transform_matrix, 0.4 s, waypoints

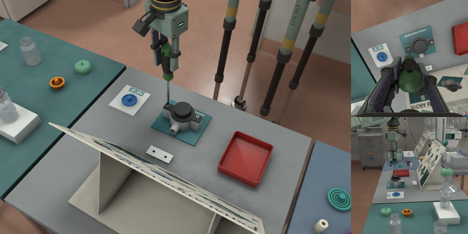R 687 114 219, -2 2 -100, -2 100 2, 31. Camera 1087 562 734, -44 -46 -77, -74 68 2
matrix: -1.000 -0.023 -0.017 0.687 -0.023 1.000 0.018 0.114 0.016 0.018 -1.000 0.219; gripper: 0.031

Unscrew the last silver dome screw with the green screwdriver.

matrix: -0.603 0.798 -0.002 0.686 0.797 0.603 0.024 0.113 0.020 0.013 -1.000 0.219; gripper: 0.021
